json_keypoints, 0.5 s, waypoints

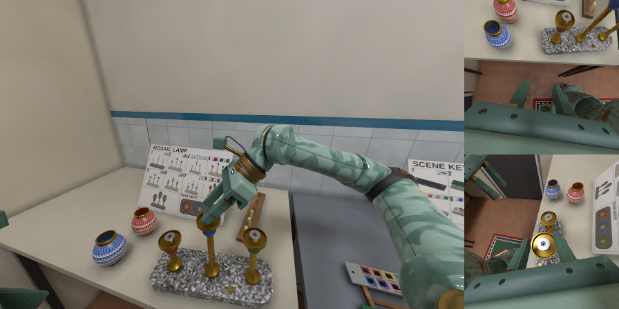R 470 -183 239, 35 59 -73, 86 -50 1, 48. L 483 97 180, 23 -45 -86, -89 -46 0, 45. Base. Head -36 20. Camera 202 -55 480, 76 -55 -34, -59 -81 0
{"right": {"points": [428.0, -253.2, 326.5, 440.5, -165.8, 238.5, 498.8, -199.8, 238.9]}, "left": {"points": [455.8, 150.9, 283.8, 454.5, 82.1, 180.3, 512.1, 112.0, 180.1]}, "base": [0.0, 0.0, 0.000], "head": [-0.628, 0.350]}

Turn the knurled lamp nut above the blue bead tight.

{"right": {"points": [455.1, -214.8, 360.6, 439.4, -166.8, 246.6, 501.7, -193.0, 247.0]}, "left": {"points": [456.0, 151.3, 283.6, 454.7, 82.5, 180.1, 512.3, 112.3, 179.9]}, "head": [-0.626, 0.351]}
